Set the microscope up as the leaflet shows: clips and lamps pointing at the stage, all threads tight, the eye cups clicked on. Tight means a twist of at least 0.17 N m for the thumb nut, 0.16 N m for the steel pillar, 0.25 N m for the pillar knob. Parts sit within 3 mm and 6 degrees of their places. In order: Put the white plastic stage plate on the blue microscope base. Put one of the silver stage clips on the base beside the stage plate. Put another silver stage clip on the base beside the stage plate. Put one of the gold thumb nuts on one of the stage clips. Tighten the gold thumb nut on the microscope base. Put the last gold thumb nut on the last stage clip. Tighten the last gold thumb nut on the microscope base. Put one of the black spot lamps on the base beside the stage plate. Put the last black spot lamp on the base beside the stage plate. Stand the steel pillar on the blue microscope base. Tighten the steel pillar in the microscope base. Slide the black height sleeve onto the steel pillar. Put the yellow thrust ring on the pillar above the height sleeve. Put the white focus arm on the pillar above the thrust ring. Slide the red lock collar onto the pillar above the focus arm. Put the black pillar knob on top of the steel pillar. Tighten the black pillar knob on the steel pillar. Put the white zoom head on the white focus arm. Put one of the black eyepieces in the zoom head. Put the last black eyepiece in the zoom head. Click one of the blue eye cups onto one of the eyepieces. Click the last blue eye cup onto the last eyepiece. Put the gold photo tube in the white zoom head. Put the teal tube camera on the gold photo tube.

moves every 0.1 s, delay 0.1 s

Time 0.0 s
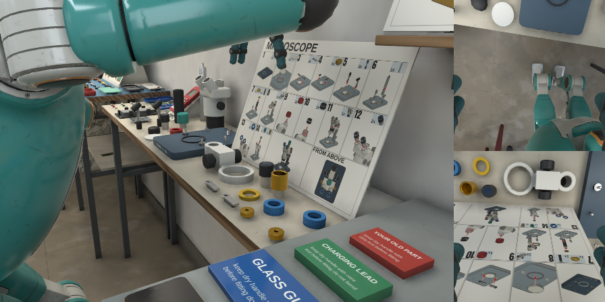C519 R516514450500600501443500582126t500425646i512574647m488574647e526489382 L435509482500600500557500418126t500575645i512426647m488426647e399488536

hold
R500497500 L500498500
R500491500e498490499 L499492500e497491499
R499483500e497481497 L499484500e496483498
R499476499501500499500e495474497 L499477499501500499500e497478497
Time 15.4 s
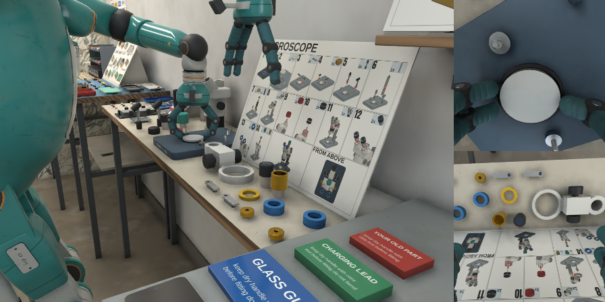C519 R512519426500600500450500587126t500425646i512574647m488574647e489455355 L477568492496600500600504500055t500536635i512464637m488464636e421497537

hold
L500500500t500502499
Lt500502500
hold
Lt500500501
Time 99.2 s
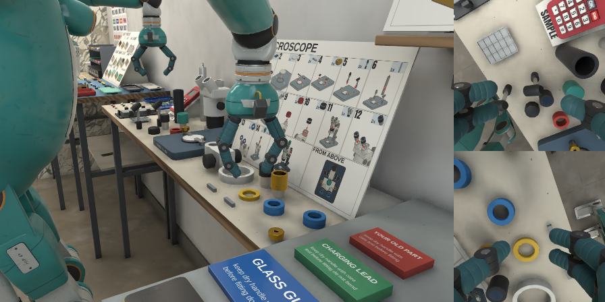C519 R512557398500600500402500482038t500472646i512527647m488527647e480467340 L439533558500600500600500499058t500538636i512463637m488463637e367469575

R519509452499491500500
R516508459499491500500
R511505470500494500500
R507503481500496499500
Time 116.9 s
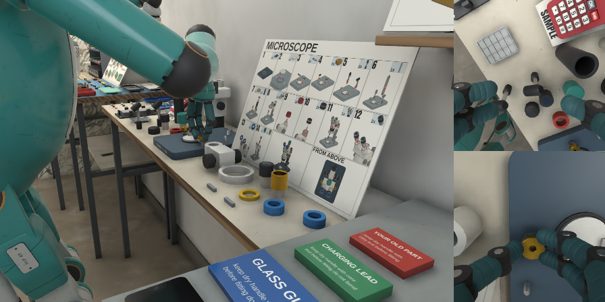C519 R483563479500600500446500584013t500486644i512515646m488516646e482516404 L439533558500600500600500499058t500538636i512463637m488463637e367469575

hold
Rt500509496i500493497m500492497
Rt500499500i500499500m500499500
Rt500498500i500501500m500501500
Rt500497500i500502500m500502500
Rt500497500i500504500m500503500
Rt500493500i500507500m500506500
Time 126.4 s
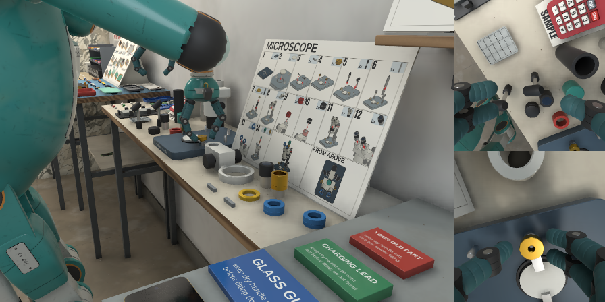C519 R484564480500600500409500459032t500475645i512524647m488525647e489504405 L439533558500600500600500499058t500538636i512463637m488463637e367469575

R499499501500443501500
R499500500500444501500
R499500500501444501500
R499500500501444501500
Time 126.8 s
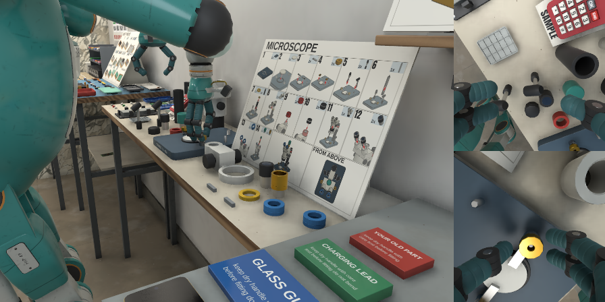C519 R483563480500600499472499404032t500475645i512524647m488525647e491498406 L439533558500600500600500499058t500538636i512463637m488463637e367469575

R498500500500443500500
R499500500500443500500e502493502
R499500499500444500500
R499500499500444501500
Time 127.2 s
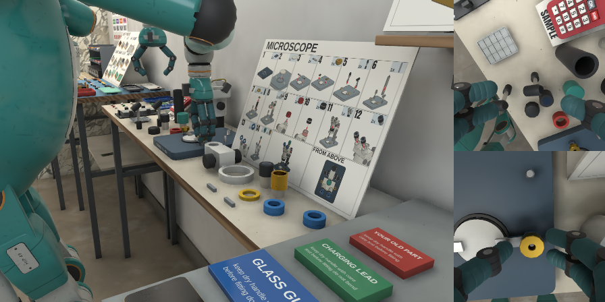C519 R482563480500600500555500416032t500475645i512524647m488525647e493494406 L439533558500600500600500499058t500538636i512463637m488463637e367469575

R499500499500444501500
R500499499500444501500
R500500498500444501500
R500500498500443500500
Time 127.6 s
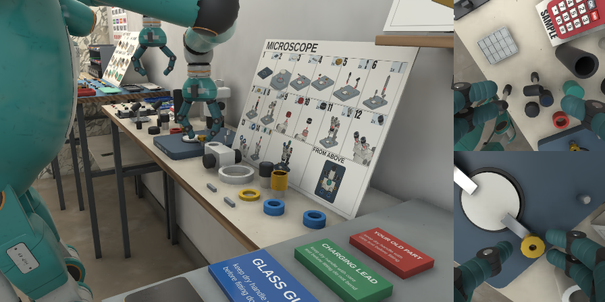C519 R482563479500600500599500487032t500475645i512524647m488525647e494490407 L439533558500600500600500499058t500538636i512463637m488463637e367469575

R500500499500443500500
R501500499500443501500
R502500499500448501500
R501500499500467500500
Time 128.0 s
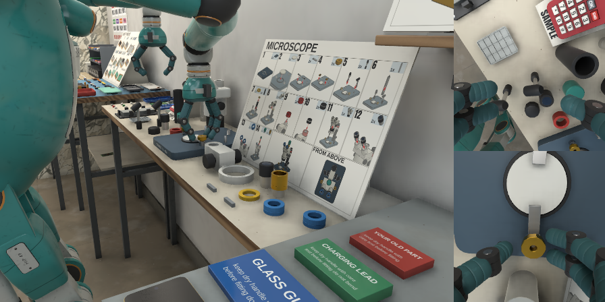C519 R482564479500600500574500567032t500475645i512524647m488525647e495486407 L439533558500600500600500499058t500538636i512463637m488463637e367469575

Rt500503500i500496500m500495500
Rt500504500i500495500
Ri500495500m500495500
Rt500504500i500495500m500494500
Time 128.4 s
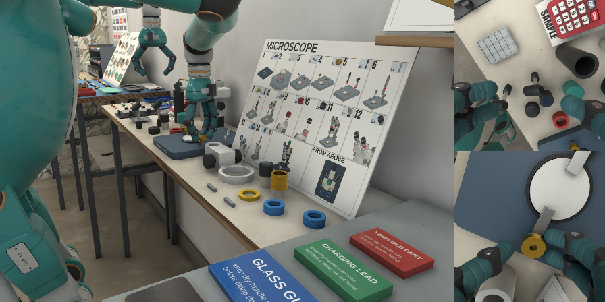C519 R482564479501600500552500585028t500477645i512522647m488522647e495485407 L439533558500600500600500499058t500538636i512463637m488463637e367469575

Rt500504501i500495500m500494500
Rt500504501i500498500m500499500
Rt500504500i500500499
Rt500506499
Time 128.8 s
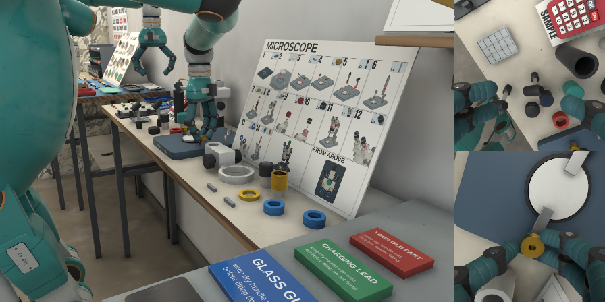C519 R483563479501600500552500585020t500482646i512518647m488518647e495485407 L439533558500600500600500499058t500538636i512463637m488463637e367469575

R499500500500504500500t500501499i500499499m500498499
R499500500500524500500t500508497i500492498m500491497
R499500501500545500500t500515494i500485496m500484495
R500500501500554500500t500520491i500482494m500480493
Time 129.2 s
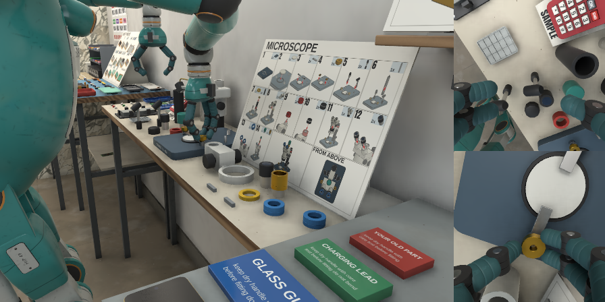C519 R482563479501600500565500576017t500484645i512518646m488519647e495486407 L439533558500600500600500499058t500538636i512463637m488463637e367469575

R500500501500556500500m500482493
R500500501500556499500t500519491
R500500501500556499500
R500500501500556499500
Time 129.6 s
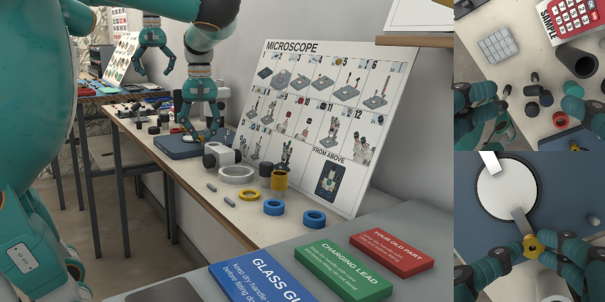C519 R482564480500600500600500502013t500486645i512516646m488516646e494489407 L439533558500600500600500499058t500538636i512463637m488463637e367469575

R501500500500557500500
R501500500500557500500
R501500500500556499500
R501500500500556499500
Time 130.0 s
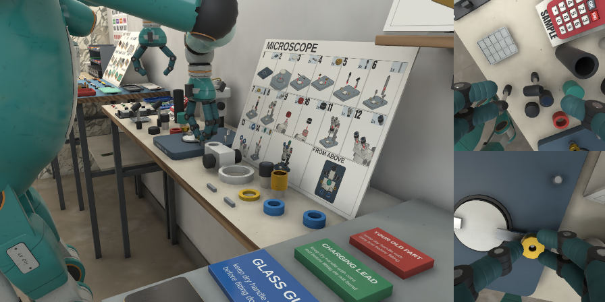C519 R482564480500600500566500425013t500486645i512515646m488516646e493493406 L439533558500600500600500499058t500538636i512463637m488463637e367469575

R501500499500556500500e495514498
R501500499500557500500
R501500499499557500500
R501500499499556500500
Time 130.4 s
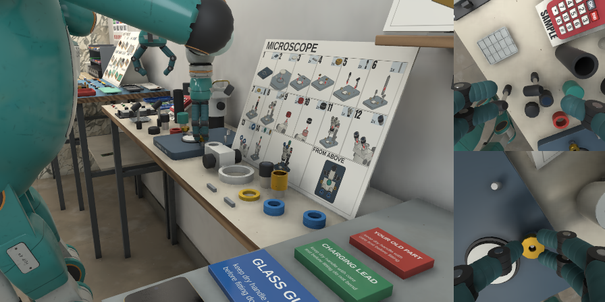C519 R483564480500600500487500401013t500486645i512515646m488516646e491498405 L439533558500600500600500499058t500538636i512463637m488463637e367469575

R501500498500556499500
R500500498500557499500
R500500498500556500500
R500500498500556500500
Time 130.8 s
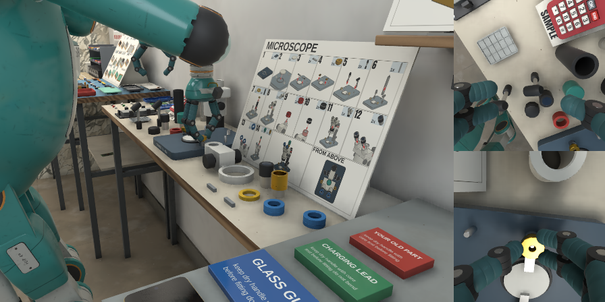C519 R484564480500600500416500446013t500486645i512515646m488516646e489504405 L439533558500600500600500499058t500538636i512463637m488463637e367469575

R499500498499557500500
R499500498499556500500
R499500498500556499500
R498500498500557499500e489519499
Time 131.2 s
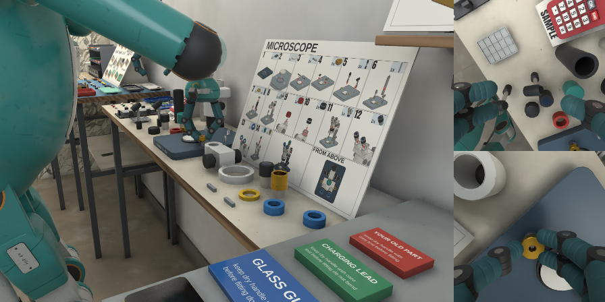C519 R484564479500600500404500528013t500486645i512515646m488516646e486509404 L439533558500600500600500499058t500538636i512463637m488463637e367469575

R498500498500553500500
R499500499500533500500
hold
hold
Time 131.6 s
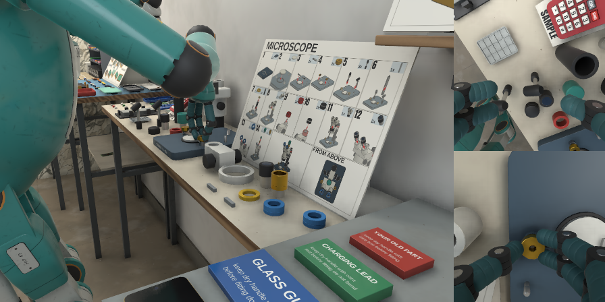C519 R483564479500600501446499584013t500486645i512515646m488516646e482516404 L439533558500600500600500499058t500538636i512463637m488463637e367469575

hold
Rt500510496i500492497m500492497
Rt500499500i500499500m500499500
Rt500498500i500501500m500501500
Rt500497500i500503500m500502500
Rt500497500i500504500m500503500
R500500500500500500500t500493500i500507500m500507500
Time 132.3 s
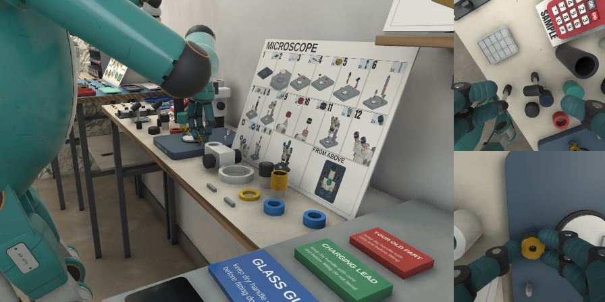C519 R483564479500600500447500585017t500483645i512517646m488518647e482516404 L439533558500600500600500499058t500538636i512463637m488463637e367469575

Rt500493500i500507500m500507500
R500500500i500504500m500506499
Rm500502500
R500500500m500499500
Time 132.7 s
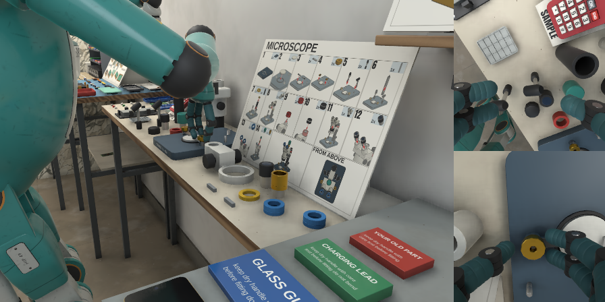C519 R483564479500600500447500585031t500476645i512524646m488525647e482516404 L439533558500600500600500499058t500538636i512463637m488463637e367469575

R500500500500487500500
R501500501500464500500
R501500501500449500500
R501500501500444501500
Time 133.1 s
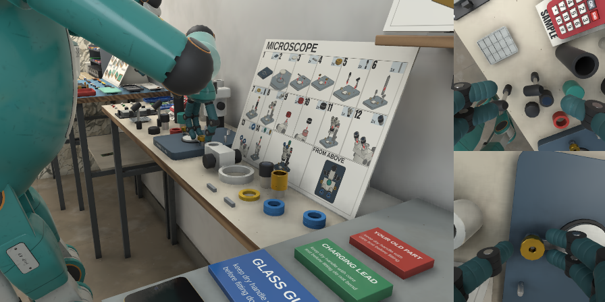C519 R483564479500600500427500569032t500475645i512524646m488524647e484514404 L439533558500600500600500499058t500538636i512463637m488463637e367469575

R500500501500444501500
R500500502500444501500
R500500502500444501500
R500499501500444500500
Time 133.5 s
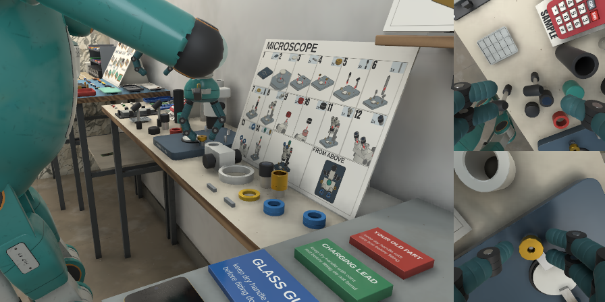C519 R483564479500600500400500490032t500475645i512524646m488524647e488507404 L439533558500600500600500499058t500538636i512463637m488463637e367469575

R499499501500443500500
R499500501500443501500
R499500501500444501500
R499500501501444501500
